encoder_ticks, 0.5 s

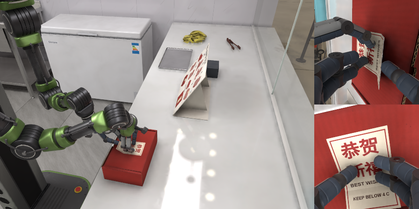R joints -17 28 86 37 -92 121, 608 13 893, 4 2 -100, -10 -99 -3, 21, tips 0 -21 145, 12 18 146, -12 18 146. L joints -31 4 117 -9 -105 25, 552 15 918, 84 -5 -54, -54 4 -84, 29, tips 0 28 147, 12 -18 147, -12 -18 147. Torso joints 586. Base. Camera 894 -684 1661, -19 78 -60, 97 23 -1
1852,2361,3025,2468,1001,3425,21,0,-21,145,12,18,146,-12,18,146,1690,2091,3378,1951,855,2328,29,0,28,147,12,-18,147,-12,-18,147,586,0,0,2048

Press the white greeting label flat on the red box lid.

1855,2356,3003,2477,1021,3406,24,0,-20,146,12,22,149,-12,21,149,1678,2082,3418,1949,815,2333,20,0,19,145,12,-18,147,-12,-19,147,585,0,0,2048
